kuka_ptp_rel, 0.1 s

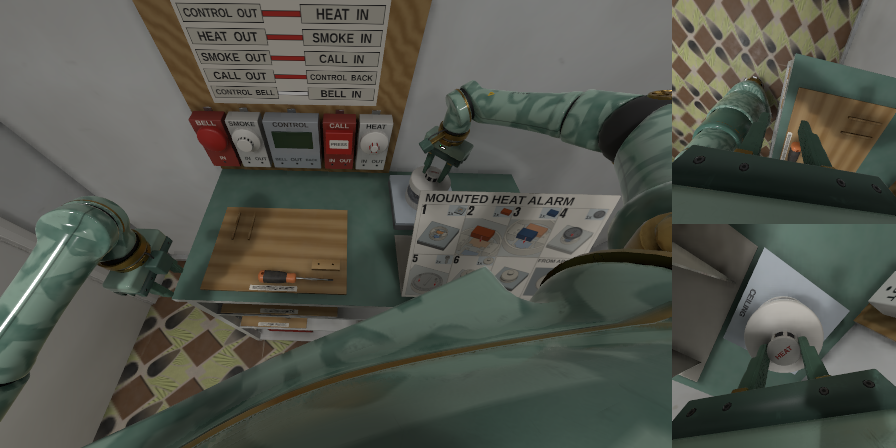R joints 70 63 -90 74 -117 81 -124, 452 -484 991, -1 0 -100, 93 37 -1, 41. L joints 32 37 -41 110 100 -136 -18, 392 223 1011, 0 0 -100, 90 -43 0, 42. Torso joints 489. Base. Camera 90 -27 1513, 50 -21 -84, -38 -92 0

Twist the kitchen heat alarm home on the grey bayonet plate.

R: PTP_REL {A1 -0.47, A2 -0.18, A3 0.02, A4 -0.38, A5 0.20, A6 -0.58, A7 0.03}
R: GRIP(30.8)
L: PTP_REL {A1 0.00, A2 0.01, A3 -0.03, A4 0.05, A5 0.02, A6 -0.02, A7 0.06}
